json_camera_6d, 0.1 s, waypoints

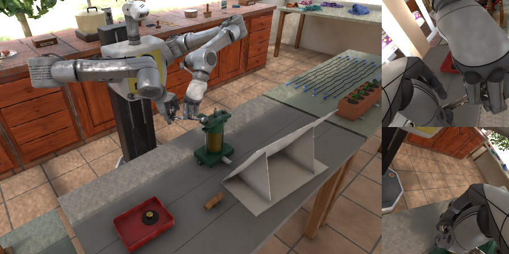R -85 -32 1040, 19 83 52, 26 -56 79, 5, tips 17 40 135, 25 61 135, 7 61 135, -11 43 71. L -15 -42 1018, -16 81 56, 19 -53 82, 9, tips 17 -32 122, 18 -69 124, 7 -47 80, -11 -43 71. Base. Camera 765, -3 -82 -57
{"right": {"position": [-0.085, -0.032, 1.040], "rotation": [-0.946, 0.015, 0.325, 0.262, -0.558, 0.788], "gripper": 0.005, "thumb": [0.017, 0.040, 0.135], "index": [0.025, 0.061, 0.135], "middle": [0.007, 0.061, 0.135], "ring": [-0.011, 0.043, 0.071]}, "left": {"position": [-0.015, -0.042, 1.018], "rotation": [-0.968, -0.241, 0.066, 0.189, -0.533, 0.825], "gripper": 0.009, "thumb": [0.017, -0.032, 0.122], "index": [0.018, -0.069, 0.124], "middle": [0.007, -0.047, 0.080], "ring": [-0.011, -0.043, 0.071]}, "base": [0.000, 0.000, 0.000]}

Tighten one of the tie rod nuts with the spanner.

{"right": {"position": [-0.086, -0.032, 1.040], "rotation": [-0.941, 0.007, 0.338, 0.277, -0.555, 0.784], "gripper": 0.003, "thumb": [0.017, 0.041, 0.134], "index": [0.025, 0.060, 0.135], "middle": [0.007, 0.061, 0.135], "ring": [-0.011, 0.043, 0.071]}, "left": {"position": [-0.016, -0.041, 1.018], "rotation": [-0.968, -0.241, 0.066, 0.189, -0.533, 0.825], "gripper": 0.009, "thumb": [0.016, -0.032, 0.122], "index": [0.018, -0.069, 0.123], "middle": [0.007, -0.047, 0.080], "ring": [-0.011, -0.043, 0.071]}, "base": [0.000, 0.000, 0.000]}
